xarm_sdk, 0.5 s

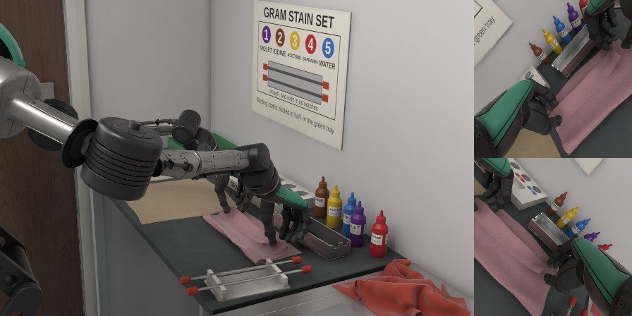R 587 -226 883, 0 0 -100, 97 26 1, 18, tips 15 30 124, 21 62 125, 4 63 125, -12 63 122, -27 65 109. L 577 -39 880, 2 0 -100, -97 22 -2, 18, tips 15 -30 124, 21 -63 125, 4 -63 125, -12 -63 122, -28 -65 109. Base. Camera -12 -1218 1422, 43 85 -31, 90 -45 1
right.set_servo_cartesian([587.0, -226.4, 883.1, 179.7, -0.1, 104.9])
right.set_gripper_position(160)
right.move_thumb(14.7, 29.6, 124.4)
right.move_index(21.3, 62.3, 125.1)
right.move_middle(4.2, 62.9, 125.2)
right.move_ring(-12.3, 62.6, 121.8)
right.move_little(-27.4, 65.1, 109.2)
left.set_servo_cartesian([577.3, -38.9, 880.0, -179.1, 0.2, -102.9])
left.set_gripper_position(163)
left.move_thumb(15.1, -29.5, 124.4)
left.move_index(21.1, -62.6, 125.1)
left.move_middle(4.0, -63.2, 125.2)
left.move_ring(-12.3, -63.1, 121.7)
left.move_little(-27.7, -64.8, 109.0)
base.move(0.0, 0.0, 0.0)

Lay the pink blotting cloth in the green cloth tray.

right.set_servo_cartesian([589.6, -225.9, 895.2, 179.7, -0.2, 104.9])
right.set_gripper_position(256)
right.move_thumb(14.7, 23.7, 124.5)
right.move_index(21.3, 69.8, 125.2)
right.move_middle(4.2, 69.3, 125.3)
right.move_ring(-12.3, 70.0, 121.8)
right.move_little(-27.4, 72.4, 109.3)
left.set_servo_cartesian([579.8, -39.3, 892.4, -179.1, 0.2, -102.9])
left.set_gripper_position(256)
left.move_thumb(15.0, -24.0, 124.4)
left.move_index(21.1, -69.9, 125.2)
left.move_middle(3.9, -70.2, 125.3)
left.move_ring(-12.3, -70.5, 121.8)
left.move_little(-27.7, -72.2, 109.0)
base.move(0.1, -0.1, 0.0)
